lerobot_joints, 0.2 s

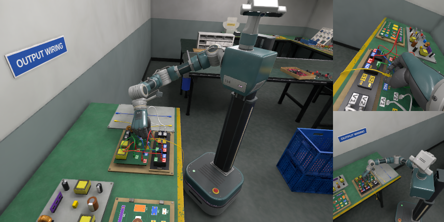R joints 53 38 -51 85 83 -63 -4, 591 -61 871, -20 29 -94, 74 67 4, 0, tips 15 35 125, 16 56 125, 7 45 64, -10 43 57, -21 41 52. Torso joints 654. Base. Camera 942 457 1425, -55 -64 -54, -78 62 5
{"j1.pos": 53.2, "j2.pos": 37.6, "j3.pos": -50.9, "j4.pos": 85.3, "j5.pos": 83.3, "j6.pos": -63.1, "j7.pos": -4.3, "grip.pos": 0, "thumb_x.pos": 14.6, "thumb_y.pos": 35.1, "thumb_z.pos": 124.6, "index_x.pos": 16.1, "index_y.pos": 56.4, "index_z.pos": 125.4, "middle_x.pos": 6.7, "middle_y.pos": 44.7, "middle_z.pos": 64.4, "ring_x.pos": -10.2, "ring_y.pos": 42.9, "ring_z.pos": 57.3, "little_x.pos": -21.5, "little_y.pos": 41.4, "little_z.pos": 52.1, "t1.pos": 654.3, "forward.pos": 0.0, "left.pos": 0.0, "turn_left.pos": 0.0}

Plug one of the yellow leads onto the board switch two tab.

{"j1.pos": 54.5, "j2.pos": 35.1, "j3.pos": -51.3, "j4.pos": 81.9, "j5.pos": 82.7, "j6.pos": -63.1, "j7.pos": -5.2, "grip.pos": 0, "thumb_x.pos": 15.6, "thumb_y.pos": 45.1, "thumb_z.pos": 121.6, "index_x.pos": 17.1, "index_y.pos": 46.9, "index_z.pos": 122.4, "middle_x.pos": 6.6, "middle_y.pos": 44.8, "middle_z.pos": 64.5, "ring_x.pos": -10.2, "ring_y.pos": 41.8, "ring_z.pos": 58.0, "little_x.pos": -21.0, "little_y.pos": 41.4, "little_z.pos": 52.2, "t1.pos": 654.3, "forward.pos": 0.1, "left.pos": 0.0, "turn_left.pos": 0.0}
